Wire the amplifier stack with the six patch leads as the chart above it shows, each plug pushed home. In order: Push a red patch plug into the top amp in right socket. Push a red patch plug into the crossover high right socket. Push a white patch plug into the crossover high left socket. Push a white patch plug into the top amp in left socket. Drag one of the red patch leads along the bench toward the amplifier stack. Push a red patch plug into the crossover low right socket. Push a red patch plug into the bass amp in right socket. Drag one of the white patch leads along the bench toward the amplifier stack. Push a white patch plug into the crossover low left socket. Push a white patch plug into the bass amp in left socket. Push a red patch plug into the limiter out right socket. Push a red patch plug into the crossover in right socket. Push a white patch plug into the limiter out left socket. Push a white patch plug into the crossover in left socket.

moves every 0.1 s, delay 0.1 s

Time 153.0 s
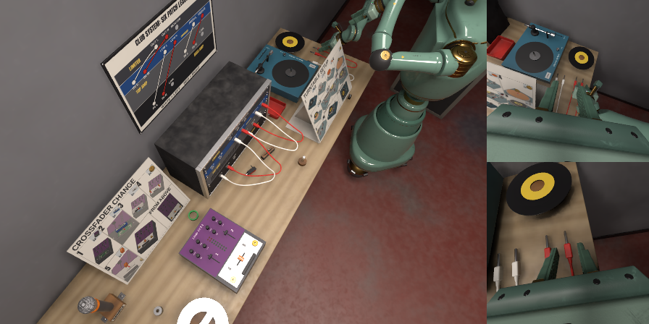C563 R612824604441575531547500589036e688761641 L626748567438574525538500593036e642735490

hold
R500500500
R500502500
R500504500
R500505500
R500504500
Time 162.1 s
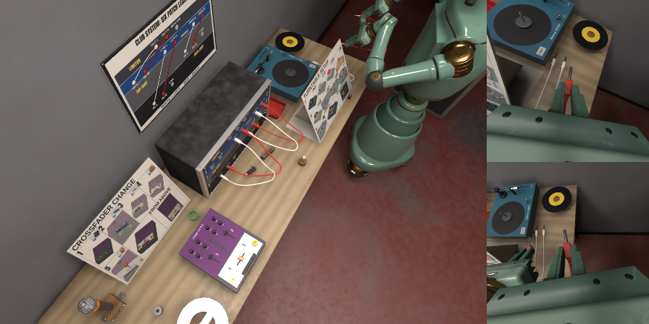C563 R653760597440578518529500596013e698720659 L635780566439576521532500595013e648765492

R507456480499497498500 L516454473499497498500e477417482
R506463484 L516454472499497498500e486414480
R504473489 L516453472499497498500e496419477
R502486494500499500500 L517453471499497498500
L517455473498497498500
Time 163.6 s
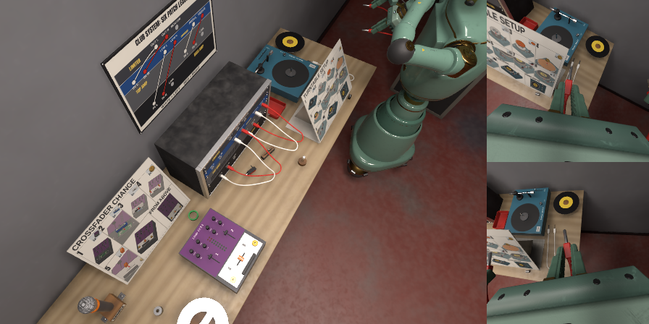C563 R655746590441579515525500597013e698706653 L647746546440579515525501597013e646710474

B501509498
B502514497
B502518496
B502522495
B503527495
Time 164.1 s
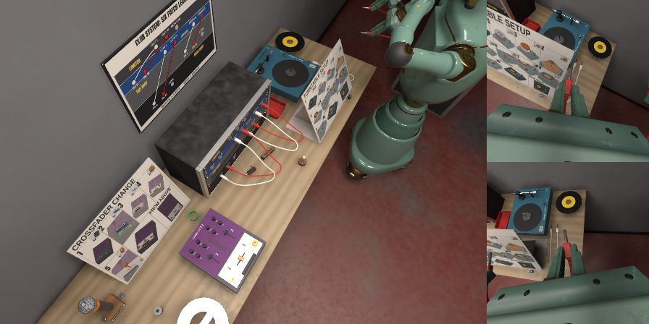C563 R653746583441579516527500596013e696707646 L643746538441579516527501596013e643710468

R501499499 B504531494
B505535493
B505538492
B505542491
B505546491
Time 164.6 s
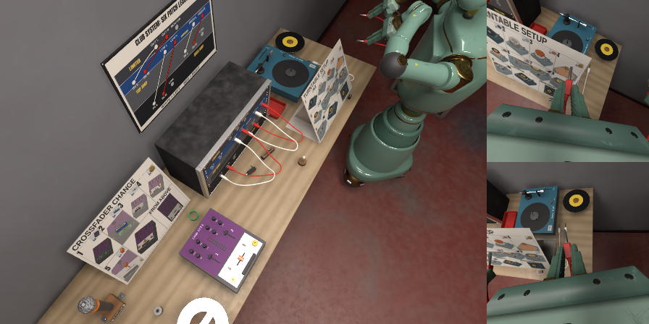C563 R646746567441579518530500596013e692706630 L635746522441579518530501596013e633710453

B506549491
B507553490
B507555489
B507557488
B508560488
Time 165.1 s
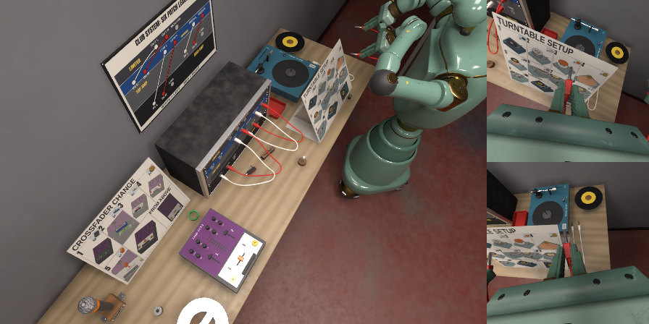C563 R637746546442579520533500594013e684706606 L625746502442579520533501594013e619710431

B508562488
B508564487
B508565487
B509567486
B509567486
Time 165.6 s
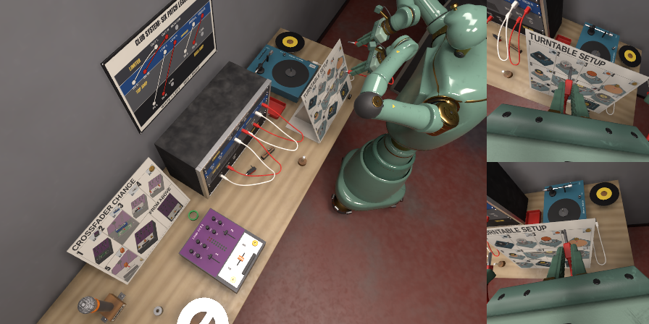C563 R623746517443579523538500593013e674706577 L608746474443579523538501592013e600710406

B509568486
B509568487
B509569487
B509568486
B508567486
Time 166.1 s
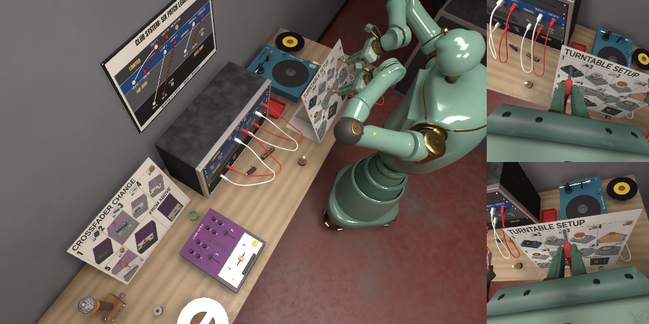C563 R608746492444579526542500591013e661706547 L592746449444579526542500591013e579710380

B508567486
B509566487
B508564488
B508564487
B508562487
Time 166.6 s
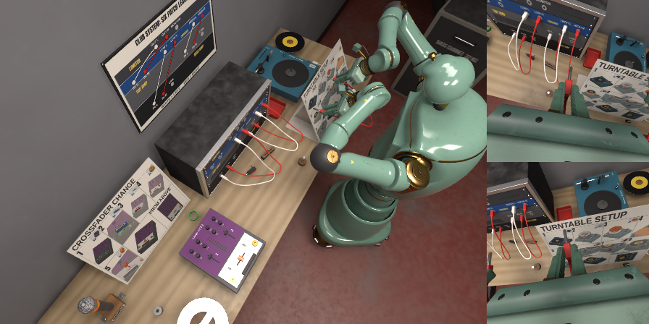C563 R592746467446579528547500589013e648706519 L574746425445579528547500588013e557710356

B508559488
B507556489
B507554489
B506551490
B506548490
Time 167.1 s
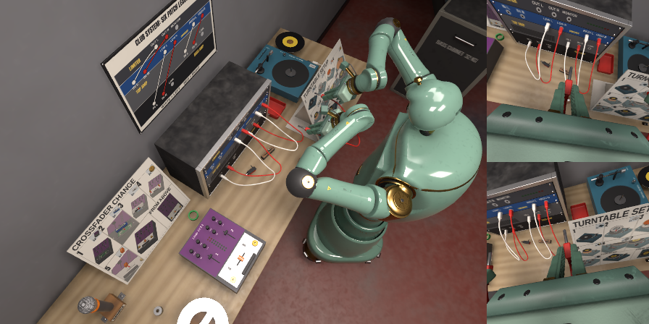C563 R576746444447579531551500586013e636706495 L556746403447579531551500586013e538710336

B506545491
B505541492
B504537493
B504534493
B504529494
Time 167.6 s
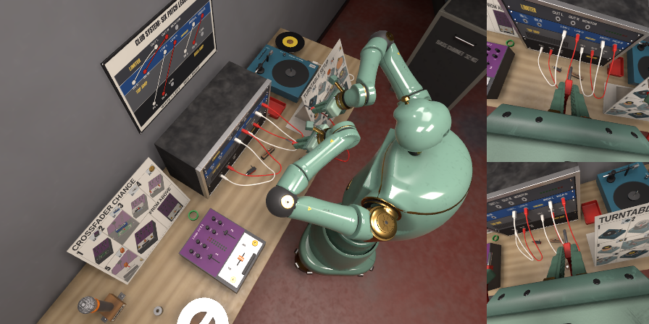C563 R566746429448579532553500585013e626706479 L544746389448579532553500585013e524710323

B503525495
B503522496
B502518496
B501513497
B501508498
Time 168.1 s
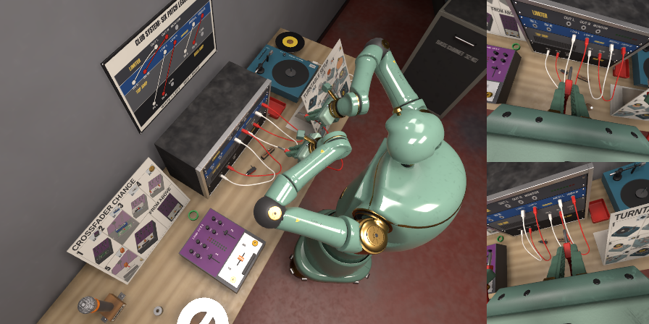C563 R561746423448579533554500584013e621706470 L539746383448579533554500584013e517710316

hold
hold
hold
hold
hold
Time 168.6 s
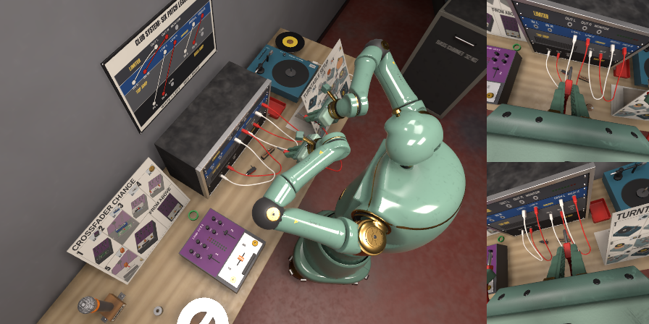C563 R561746423448579533554500584013e621706470 L539746383448579533554500584013e516710316

hold
hold
R489504499 L489508500
R476509497501500501500 L476516500501500501500
R463514496 L464525501502500502500
R456517495501500502500 L458529502e490556482
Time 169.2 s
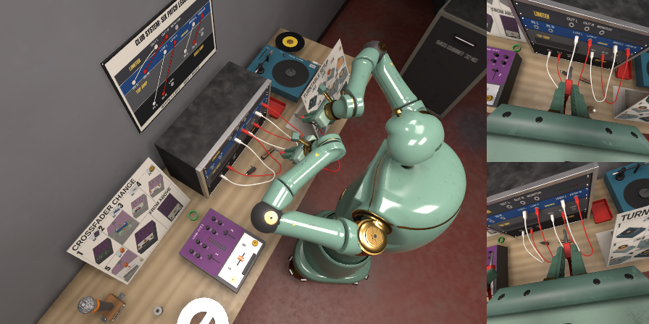C563 R554748422448579534554500584013e614710467 L532750384447578534554500584013e513721312

R454518495 L456530502502500502500
R454517495501499503500e471530485 L456531501502500503500
R453518495502499503500e472532483 L456531500502500503500
R453518495 L455531501502500503500
R454517495501499503500 L455529502502501503500
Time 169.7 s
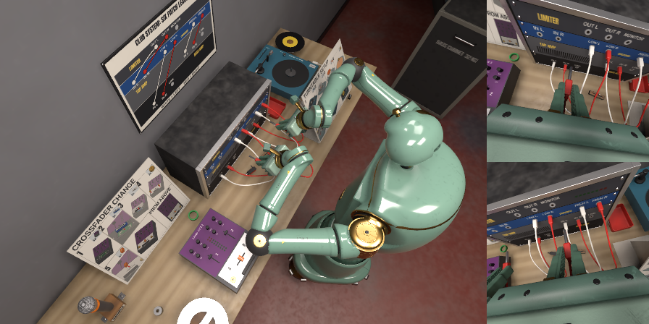C563 R526759419446577535554500584013e599724458 L506769384445575536554500584013e513748301

R455517495501499503500 L457527504502501503500
R463514496 L464517508
R474510497501500502500 L473508510
R487504499 L487501508
L497498503
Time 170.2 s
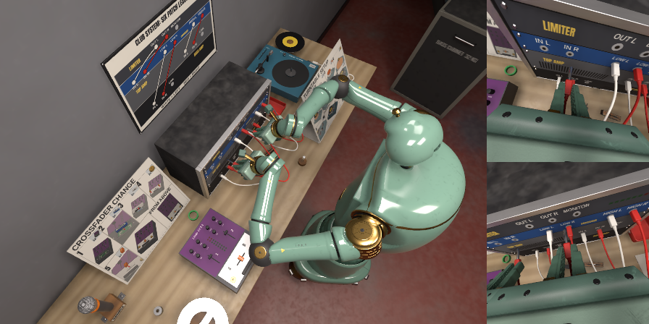C563 R510766417444575536554500584013e591732449 L489778387443574537555500584013e515756299

hold
hold
hold
hold
L495498500
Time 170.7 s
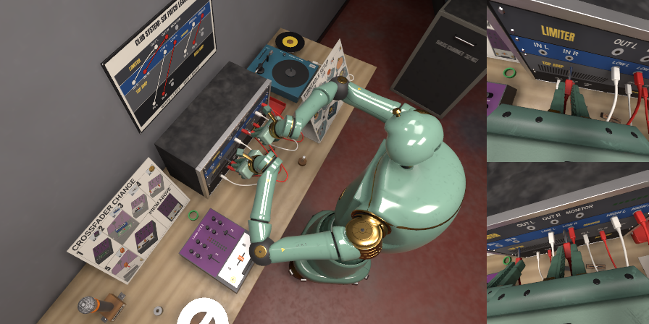C563 R509766417444575536554500584013e591732449 L489777388443573537555500584013e515756299

L490498501
L489498502
L490498503
L490498504
L491499505
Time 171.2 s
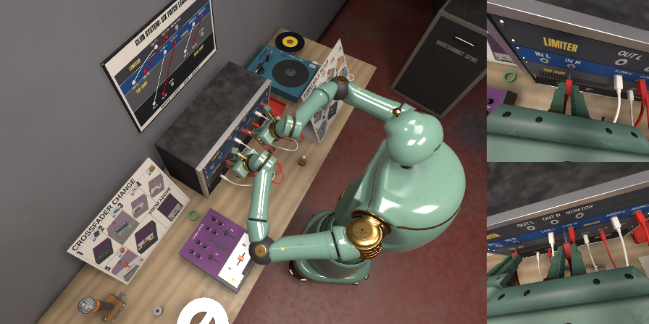C563 R509766417444574536554500584013e591732449 L483777389443573537555500584013e514756300

L491500506
L491500506
R500500500 L490500507
L489500508
L487501508
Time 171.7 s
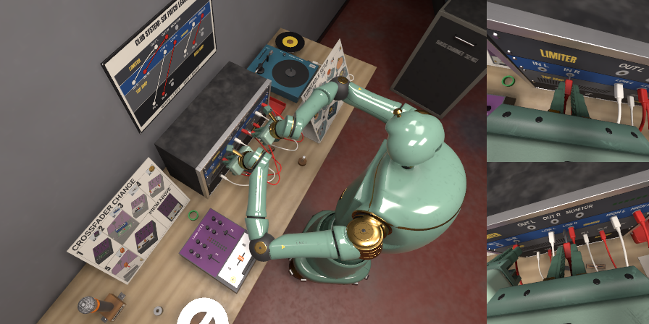C563 R510766417444574536554500584013e591732449 L479777392444574537555500584013e514755303

L486501509
L489501507
L490501506
hold
L490501506501500502500
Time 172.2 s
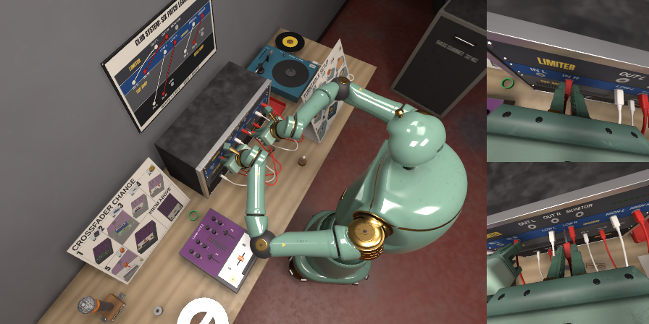C563 R510766417444574536554500584013e591732449 L478777393444574537555500584013e514755305

hold
hold
L496501502
L501501499
L502501499
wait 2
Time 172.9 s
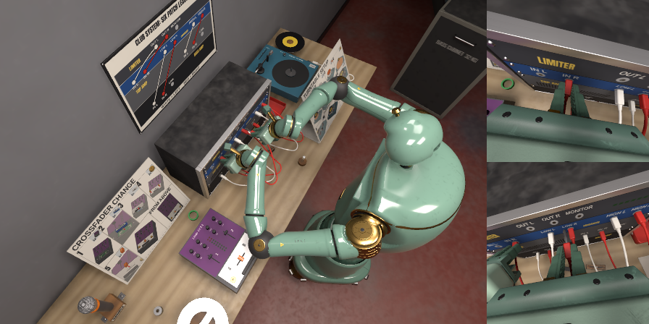C563 R509766418444575536554500584013e591732450 L478777393443573537554500584013e514756304

hold
hold
L501500499500500500517
hold
L501499500
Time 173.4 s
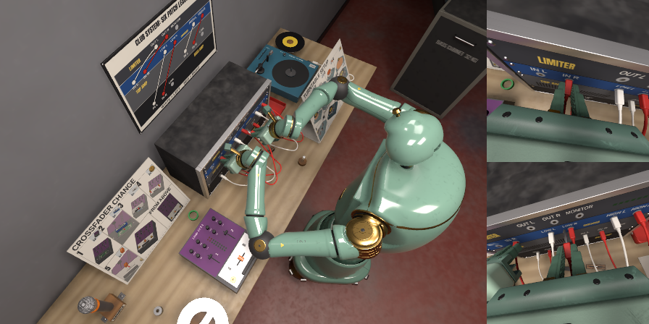C563 R509766417444575536554500584013e591732449 L478777393443573537554500584030e514756303

hold
hold
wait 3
R501499490 L508491494
R499499483 L517481488500501500500
R494499488 L525476480500501499500
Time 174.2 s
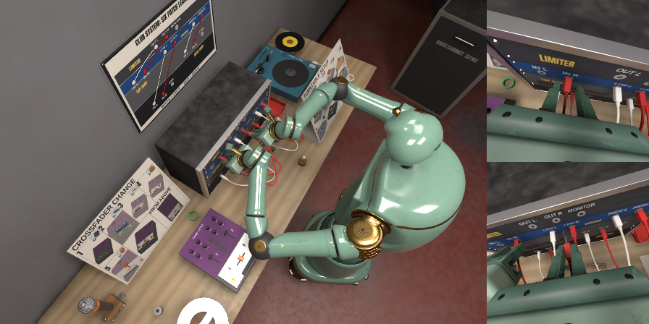C563 R509766414444574536554500584013e589732447 L481773390443573538555500584030e514754301

R488499498 L531477474499502498503
R491500502500499500500 L534479470498503498500
L536482467498504498500
L537483465498504497500
L538483465498504497500
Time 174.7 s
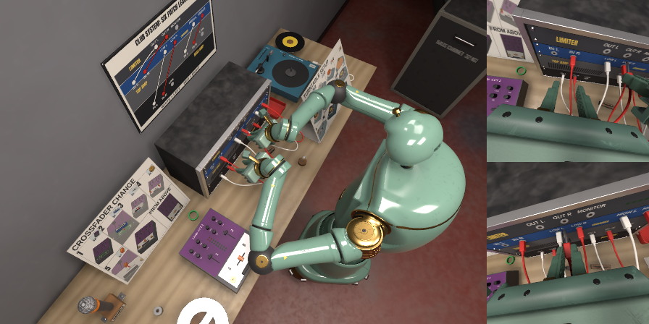C563 R506766414444574536553500585013e588733445 L501761373448575540560500580033e514746287

R500499500 L537483466497505497500
L535484467497504497503
L529487472498503497500
L523491479498503498500
L513495489
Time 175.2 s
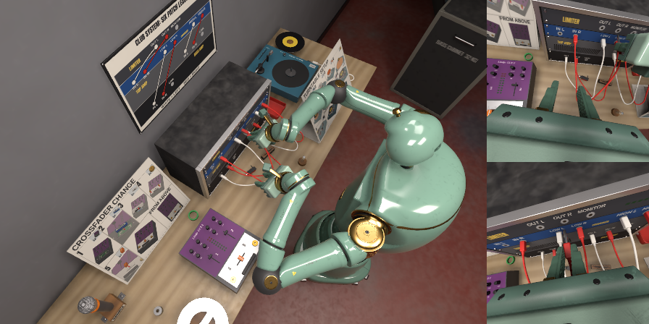C563 R506766413444574536553500585013e588732445 L516755359453578540565500576036e517736274

hold
hold
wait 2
R501499500
hold
hold
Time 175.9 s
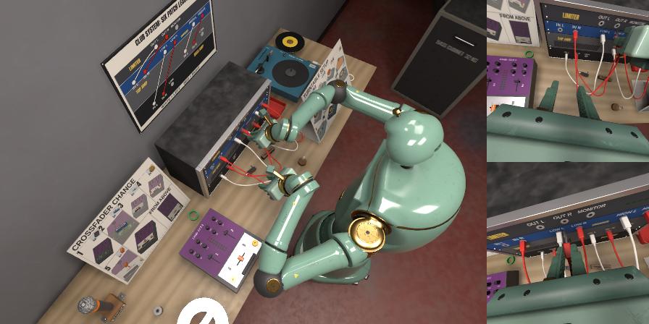C563 R506766414444574536553500585013e588732445 L517755358453579540566500576036e517735274

hold
R497500504
R494500508
R492500508
R491500507
R491500506
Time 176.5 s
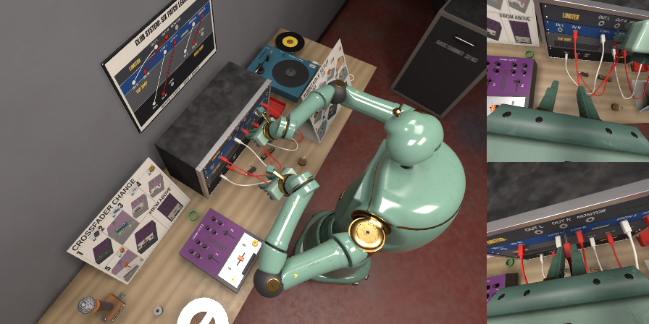C563 R503766417444575536554500584013e588733444 L517755359453579540566500576036e517735274

R491500506
R491500507
R491500507
R489500508 L500500500
R489501508
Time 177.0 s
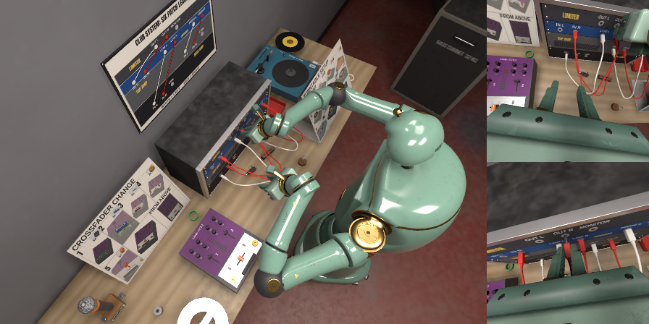C563 R498766419444575535553500585013e587734443 L517754358453579540566501576036e517735274

R488501509
R487501510
R489501508
R492501507
R492501507
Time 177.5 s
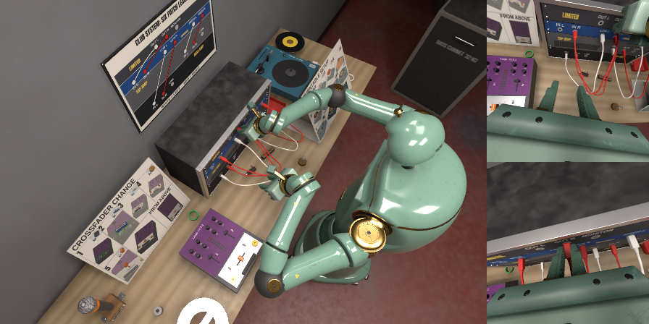C563 R496766421445576535553500585013e586734441 L518754358453579540566501576036e517735274

hold
hold
R497501503
R502501500
hold
R502501500
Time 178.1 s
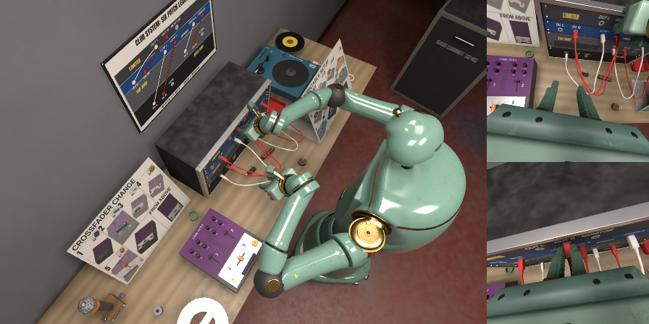C563 R496766421444575535553500585013e586734442 L517755358453579540566500576036e517735274

hold
hold
R502500500501501500517
R501500500
hold
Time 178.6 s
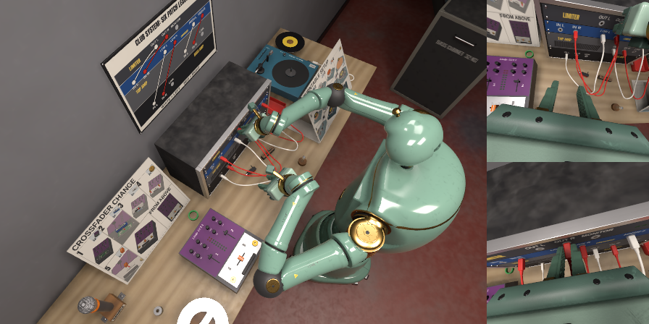C563 R496767421444574536554500584030e586734442 L517755358453579540566500576036e517735274

R501499499500500500500
hold
hold
hold
hold
R507491496
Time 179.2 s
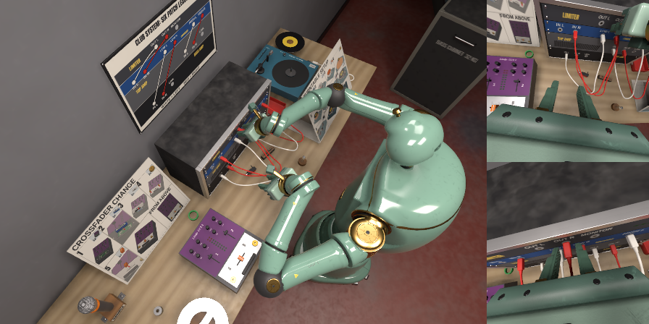C563 R496766421444574536554500584030e586734442 L517755358453579540566500576036e517735274

R516483491
R527478488499501500500
R535478488499502499503
R542482488499503499500
R546486490499504498500
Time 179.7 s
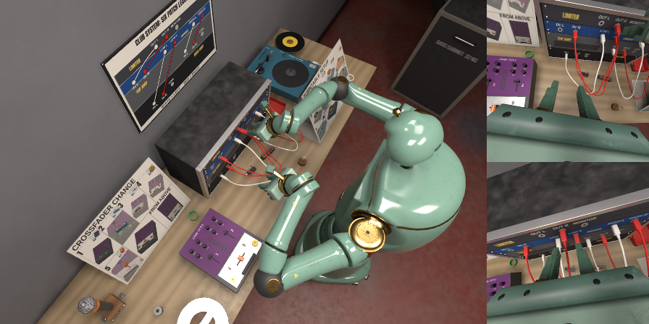C563 R511757415444575537556501583033e590727448 L517755358453579540566500575036e517735274

R548487491499504498500
R549487491499504497500
R550488490498505497500
R549488490498505497503
R548488490499504497500
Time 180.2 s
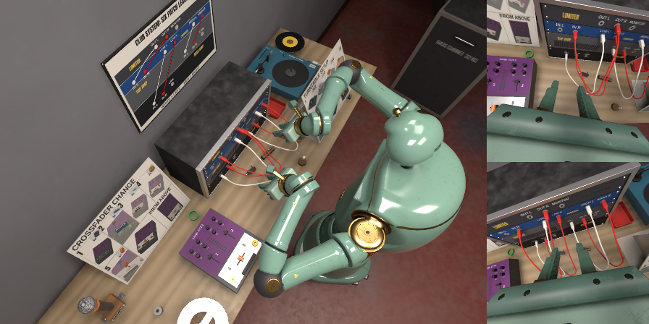C563 R536750411449577539561501579036e598711453 L517755358453579540566500575036e517736274

R547489491499504497500
R539491493499504498500
R528493495499503498500
R515496497
hold
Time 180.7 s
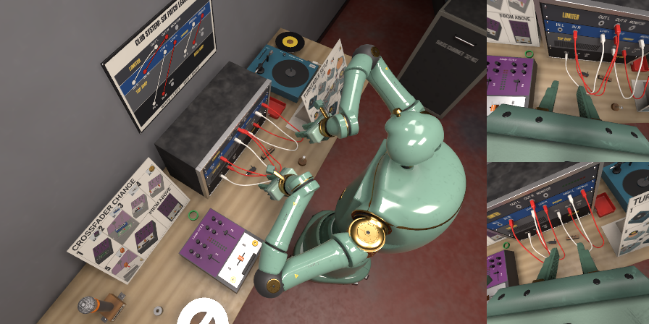C563 R554746408453578540565500576036e606697453 L517755358453579540566500576036e517735274

R501500500
R501500500
hold
B500499500
B499496501
B498492502
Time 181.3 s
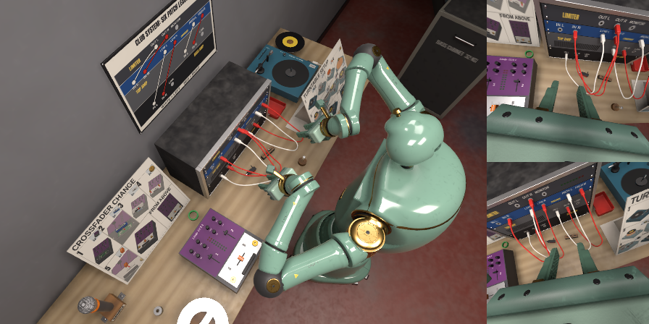C563 R554746408454579540565499576036e606696453 L518755359453579540565500576036e518735274

B498488503
B497485504
B496482505
B495479506
B495476506
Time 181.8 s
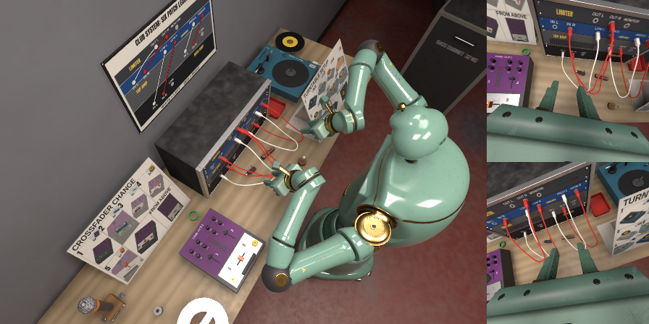C563 R560746414453579540564500577036e611696459 L524755363453579539564500577036e525735279

B495473507
B494469508
B493466509
B492464509
B492461510
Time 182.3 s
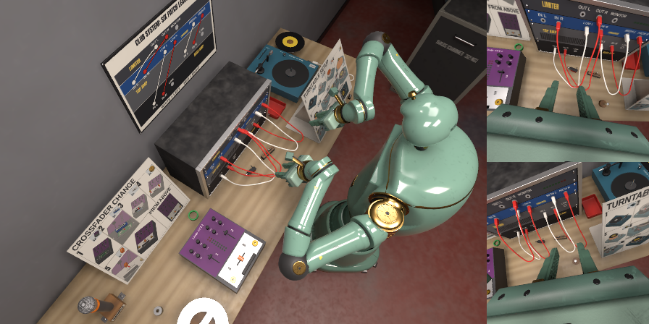C563 R569746423452579538562500579036e619696471 L535755372451579538562500579036e539735288

B492459511
B491457512
B490453512
B490452512
B490450513
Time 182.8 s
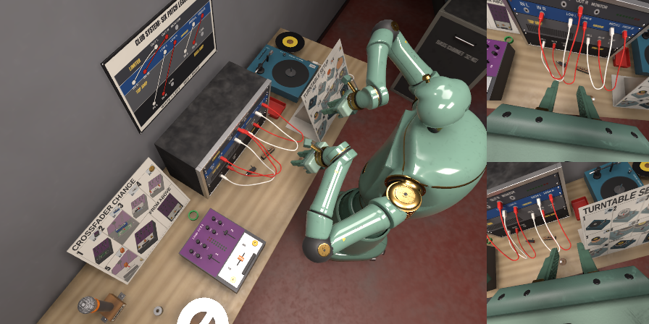C563 R583746438450579536558500581036e631696487 L551755385450579536558500581036e559735301

B490448514
B490447514
B489444514
B488442515
B488442515
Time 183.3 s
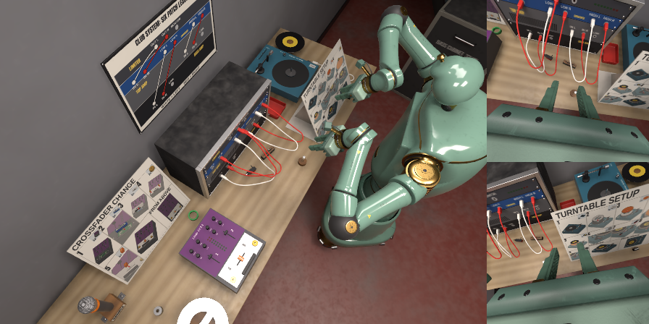C563 R599746456448579533554500584036e644696508 L570755402448579533554500584036e582735319

B488442515
B488440516
B488440516
B488439516
B488439516
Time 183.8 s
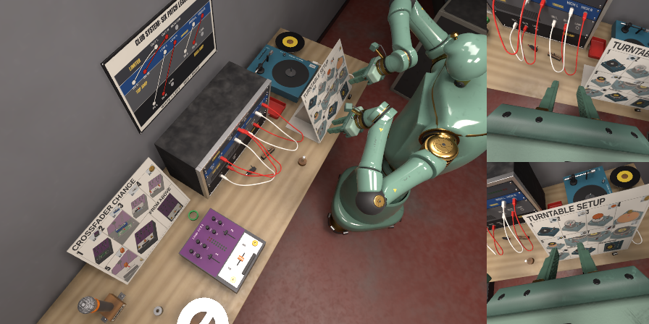C563 R615746478446579530549500587036e657696532 L589755422446579530549500587036e606735339

B488439516
B488439516
B488441515
B488441515
B488441515
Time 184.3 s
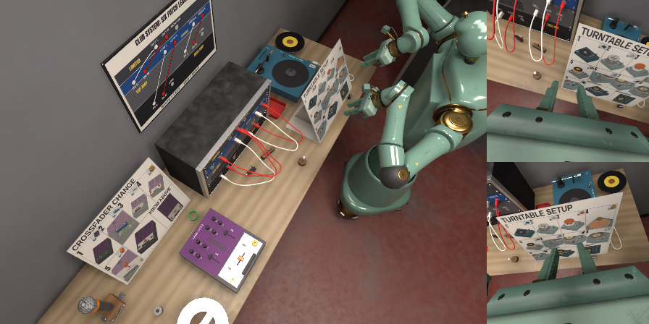C563 R631746503444579527543500590036e669696557 L609755445444579526543500590036e629735362

B488441515
B489443515
B489444515
B489446514
B489447514
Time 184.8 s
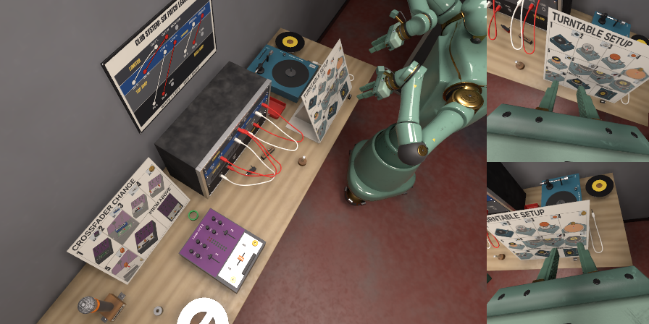C563 R643746522443579524538500592036e678696581 L623755464443579524539500592036e650735384

B490449513
B490451513
B491453512
B491455512
B491458511
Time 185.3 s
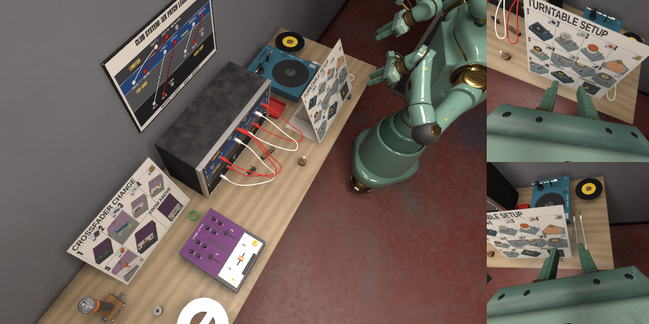C563 R653746542442579521534500594036e685696602 L636755483442579521534501594036e667735404

B492460510
B493463510
B493466509
B493468508
B494471507
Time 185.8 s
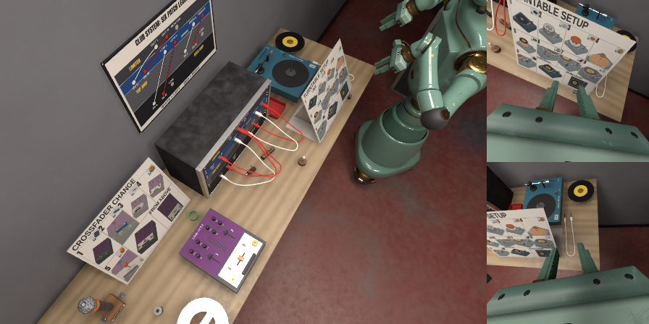C563 R660746557441579519531500595036e690696618 L645755497441579519531500595036e678735419

B495475507
B495478506
B496480505
B497484504
B497488503
